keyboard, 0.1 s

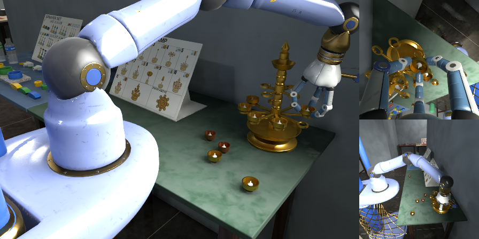R 359 342 763, -8 98 20, -65 10 -75, 35, tips 0 -26 146, 22 12 146, -22 13 146. Base. Camera 500, 0 44 90, 100 0 0

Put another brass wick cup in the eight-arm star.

> a1 f3 w3 x15
